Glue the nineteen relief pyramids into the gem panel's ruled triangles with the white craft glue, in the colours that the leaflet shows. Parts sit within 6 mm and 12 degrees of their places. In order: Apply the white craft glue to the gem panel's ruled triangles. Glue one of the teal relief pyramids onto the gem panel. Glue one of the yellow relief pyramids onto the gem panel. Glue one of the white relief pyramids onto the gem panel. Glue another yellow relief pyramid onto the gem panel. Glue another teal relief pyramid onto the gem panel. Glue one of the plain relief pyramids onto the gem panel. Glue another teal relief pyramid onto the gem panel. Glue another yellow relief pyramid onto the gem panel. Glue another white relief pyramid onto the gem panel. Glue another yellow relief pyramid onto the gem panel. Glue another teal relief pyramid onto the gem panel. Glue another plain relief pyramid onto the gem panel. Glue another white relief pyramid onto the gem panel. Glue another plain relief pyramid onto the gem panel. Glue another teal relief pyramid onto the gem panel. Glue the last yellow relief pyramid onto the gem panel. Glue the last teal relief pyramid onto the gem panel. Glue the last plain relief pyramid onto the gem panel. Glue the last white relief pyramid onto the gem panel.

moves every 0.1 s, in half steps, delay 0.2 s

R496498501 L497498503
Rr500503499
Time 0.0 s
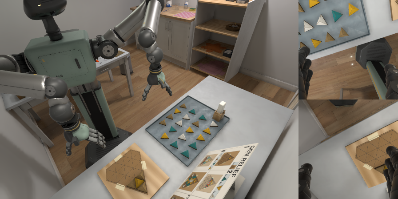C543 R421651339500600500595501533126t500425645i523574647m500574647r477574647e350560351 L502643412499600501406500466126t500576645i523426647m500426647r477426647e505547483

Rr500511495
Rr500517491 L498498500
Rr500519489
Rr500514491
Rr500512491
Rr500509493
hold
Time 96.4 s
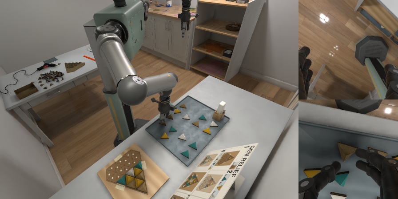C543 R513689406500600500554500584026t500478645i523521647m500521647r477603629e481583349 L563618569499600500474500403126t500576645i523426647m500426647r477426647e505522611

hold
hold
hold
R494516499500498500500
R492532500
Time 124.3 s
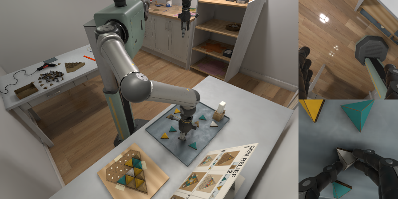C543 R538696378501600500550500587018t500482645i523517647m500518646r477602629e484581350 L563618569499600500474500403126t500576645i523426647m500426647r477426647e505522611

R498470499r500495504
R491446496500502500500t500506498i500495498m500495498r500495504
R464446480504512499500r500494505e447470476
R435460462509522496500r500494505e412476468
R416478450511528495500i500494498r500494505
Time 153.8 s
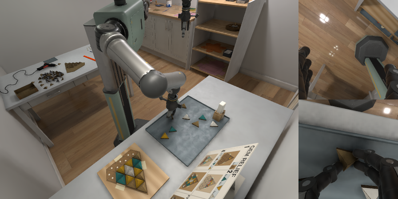C543 R525695418500600500554500584017t500482644i523517646m500517646r477596635e499586360 L563618569499600500474500403126t500576645i523426647m500426647r477426647e506522611

R447464433507498496500
R430482416509498496500i500495498r500501500e366474431
R426492413511496495500e353476445
R428496412511496495500m500495498
R430498414509498496500r500500499
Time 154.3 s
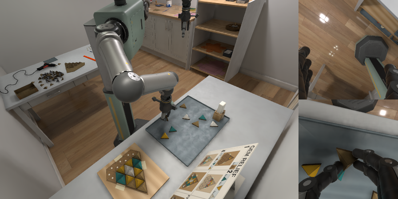C543 R513685403502600506552494585017t500482645i523516647m500516647r477591638e478578348 L562618569499600500474499403126t500576645i523426647m500426647r477426647e506522611

R430498414509498496500r500498501
R428496414509496496500r500497502
R428496412509496496500r500497502
R430496414509496496500
R428498412510496498500
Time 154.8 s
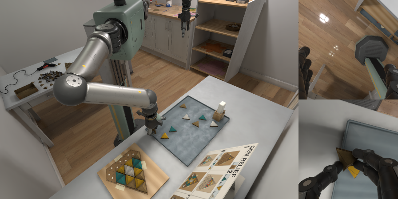C543 R494684380506599516549483585017t500482645i523516647m500516647r477591638e436573343 L563618569499600500474500403126t500576645i523426647m500426647r477426647e506522611

R428498414510496498500e423492531
R430496412509498496500e431498529
R430496412509498496500
R426498415510496498500
R430496416509496496500
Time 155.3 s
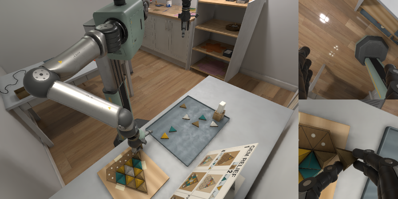C543 R474684356509596526546473585017t500482645i523516647m500516647r477589639e411570350 L563618569499600500474500403126t500576645i523426647m500426647r477426647e506521611

R428496414509496496500
R430496416510496498500
R430498416510498498500
R431500418510498498500
R442512432508496498500
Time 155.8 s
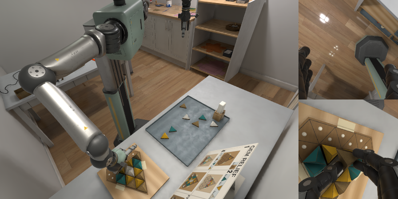C543 R455683333511593536542463583017t500482645i523516647m500516647r477589639e408568352 L562618569499600500474500403126t500576645i523426647m500426647r477426647e506522611

R458522453504498499500
R478516477
R492504494
hold
hold
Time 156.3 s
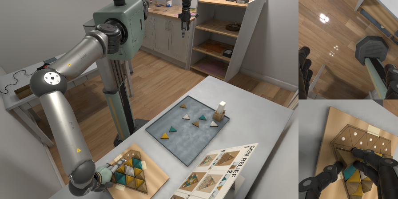C543 R444686320512591541540458581017t500482645i523516647m500516647r477589639e418570347 L563618568499600500474500403126t500576645i523426647m500426647r477426647e506522611

hold
hold
R499498504
hold
hold
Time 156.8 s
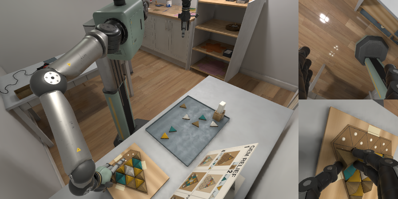C543 R444686320512591540540458582017t500482645i523516647m500516647r477589639e418570347 L562618568499600500474500403126t500576645i523426647m500426647r477426647e506522611

hold
R498516500504502499500
R496534499505504497500
R496532499503502497500
R496518501t500504499i500496499m500496499
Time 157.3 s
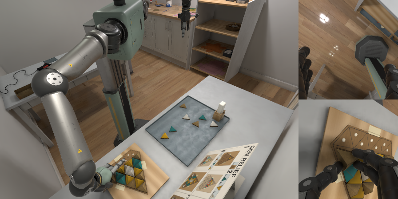C543 R444689320513590542541457580017t500482645i523516647m500516647r477589639e419570347 L562618569499600500474500403126t500576645i523426647m500426647r477426647e506522611

R497508503500500500500t500501500i500499500m500499500
R497504505t500499500i500501500m500501500
R499500502
Rt500499500i500501500m500501500
Rt500499500i500502500m500501500
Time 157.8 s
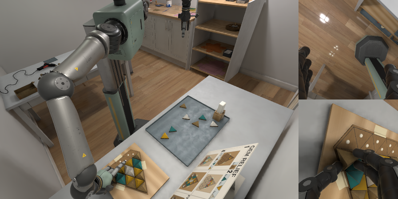C543 R443693320514589543541455580018t500481645i523517647m500517647r477589639e423573345 L562618568499600500474500403126t500576645i523426647m500426647r477426647e506522611

R499498502t500497500i500504500m500504500
Rm500503500
Rr500505497
Ri500500499r500509494
Rm500500499r500511492
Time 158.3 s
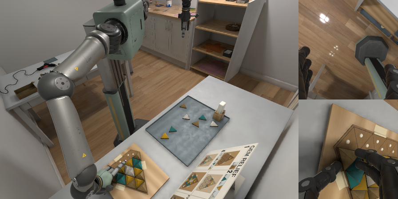C543 R443693320514589543541456580024t500479645i523521647m500520647r477589639e423573345 L562618568499600500474500403126t500576645i523426647m500426647r477426647e506522611

R500480502i500500499r500508493
R501450504i500501500r500506495
R520442522498500500500
R551462549494500501500
R575484571490498502500
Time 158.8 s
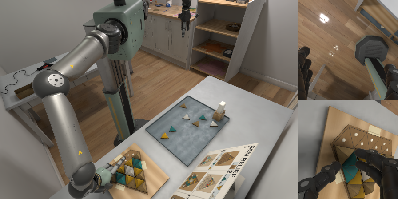C543 R444686320514590542541456580025t500478645i523521646m500520646r477601630e420571346 L563618568499600500474500403126t500576645i523426647m500426647r477426647e506522611

R582496577491498504500
R587500578490498502500
R585500578490498502500
R583500579490498502500
R581500579490498502500
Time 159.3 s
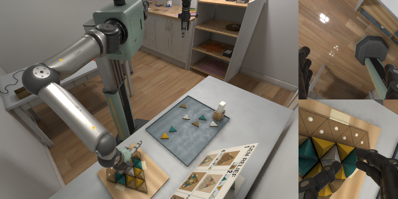C543 R465684339510593534541465584025t500478645i523521646m500520646r477602629e412568350 L563618569499600500474500403126t500576645i523426647m500426647r477426647e506521611

R581500579488498503500
R583500579488498503500
R583502579490500502500
R583502579490500502500
R583500579490498502500
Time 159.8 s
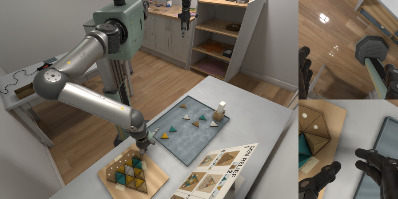C543 R487684359507597525541475588025t500478645i523521646m500520646r477602629e421570346 L562618569499600500474500403126t500576645i523426647m500426647r477426647e506522611

R583500579490498502500
R580502577490498502500
R583502579488498503500e628520502
R580502577488498503500e632514511
R582500577490498502500
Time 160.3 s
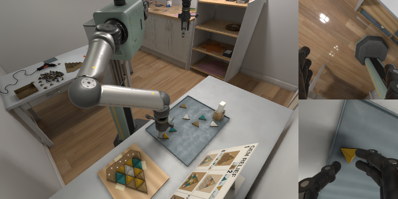C543 R510686380504599515540484590025t500478645i523521646m500520646r477602629e447576342 L563618569499600500474500403126t500576645i523426647m500426647r477426647e506522611

R580500577490498502500
R583500579488498503500
R578504576490498502500
R580506577492498502500
R572508569492500502500e601510568
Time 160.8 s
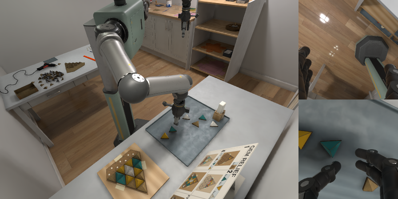C543 R534686401501600505539495592025t500478645i523521646m500521646r477602629e482581350 L563618569499600500474500403126t500576645i523426647m500426647r477426647e506522611

R566506562494500499500
R545504543
R517502519
R500500502
hold
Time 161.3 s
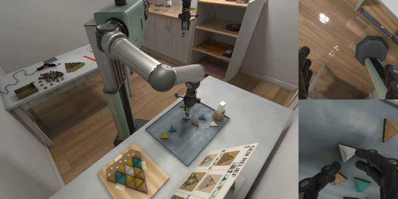C543 R551688416500600500538500592025t500478645i523521646m500521646r477602629e507584366 L563618569499600500474500403126t500576645i523426647m500426647r477426647e506522611

hold
hold
hold
R497500497
hold
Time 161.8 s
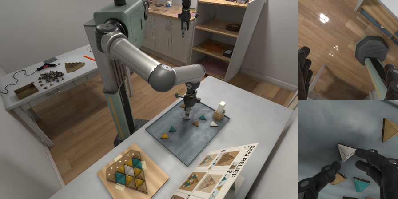C543 R551688416500600500538500592025t500478645i523521646m500521646r477602629e507585367 L563618569499600500474500403126t500576645i523426647m500426647r477426647e506522611

hold
hold
hold
R500516498
R500532498500498502500
